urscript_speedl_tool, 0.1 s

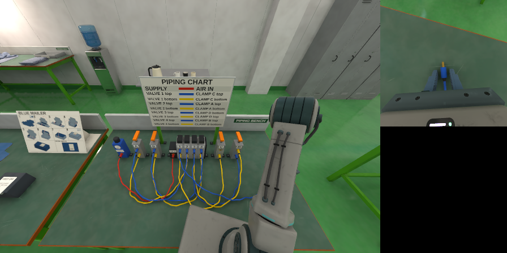R 494 749 300, 39 91 16, 39 0 -92, 29. Base. Camera 764, 0 68 73, 100 0 0

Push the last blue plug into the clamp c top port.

speedl(in_tool([0.000, 0.000, 0.000, 0.00, 0.03, 0.01]), a=5)
rq_move(255)
set_base([0.000, 0.000, 0.00])
